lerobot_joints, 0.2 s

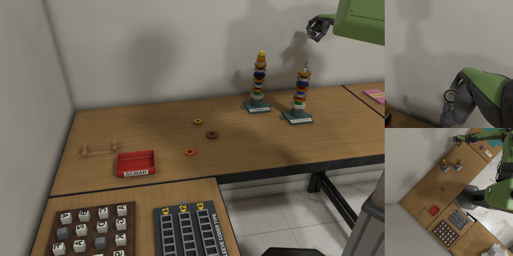R joints -28 74 88 -3 110, 476 -520 304, 48 29 -83, 80 -53 28, 21, tips 17 21 107, 17 71 108, 6 45 63, -11 43 55. Torso joints 888. Base. Camera -154 685 704, 63 -54 -56, -66 -75 -2
{"j1.pos": -28.5, "j2.pos": 73.9, "j3.pos": 88.1, "j4.pos": -3.1, "j5.pos": 110.4, "grip.pos": 22, "thumb_x.pos": 16.8, "thumb_y.pos": 21.3, "thumb_z.pos": 106.8, "index_x.pos": 16.8, "index_y.pos": 70.7, "index_z.pos": 108.0, "middle_x.pos": 6.4, "middle_y.pos": 44.9, "middle_z.pos": 62.5, "ring_x.pos": -10.6, "ring_y.pos": 43.4, "ring_z.pos": 55.4, "t1.pos": 887.8, "forward.pos": 0.0, "left.pos": 0.0, "turn_left.pos": 0.0}

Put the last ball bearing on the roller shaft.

{"j1.pos": -29.7, "j2.pos": 74.9, "j3.pos": 89.2, "j4.pos": -2.9, "j5.pos": 111.1, "grip.pos": 6, "thumb_x.pos": 17.6, "thumb_y.pos": 31.9, "thumb_z.pos": 103.7, "index_x.pos": 18.7, "index_y.pos": 59.4, "index_z.pos": 103.8, "middle_x.pos": 6.4, "middle_y.pos": 44.4, "middle_z.pos": 62.9, "ring_x.pos": -10.7, "ring_y.pos": 42.9, "ring_z.pos": 55.6, "t1.pos": 887.9, "forward.pos": 0.0, "left.pos": 0.0, "turn_left.pos": 0.0}
